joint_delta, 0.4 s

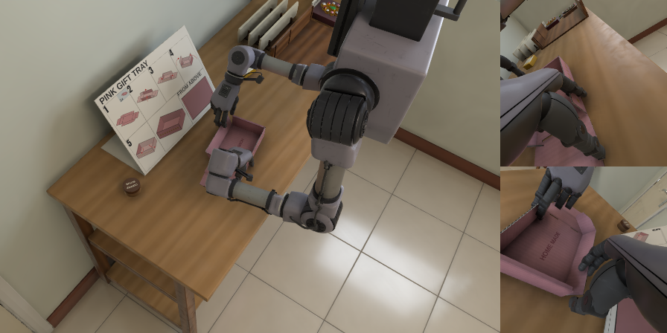R joints 7 3 82 -142 86 94, 415 -94 46, 0 -4 -100, 11 99 -4, 46, tips 15 16 124, 23 77 125, 5 77 125, -11 40 66, -27 38 59. L joints -12 2 94 -140 87 87, 278 76 16, -7 -2 -100, 1 100 -2, 87, tips 15 4 125, 25 -96 127, 5 -99 125, -11 -41 63, -27 -38 57. Torso joints 561. Base. Camera 10 874 1292, 17 -54 -82, -92 -40 7

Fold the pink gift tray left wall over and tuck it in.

R450501531502455466501t500500500i500500500m500500500r500500500l500500500 L501499498498499499497t500499501i501497498m500499500r500499497l500499498
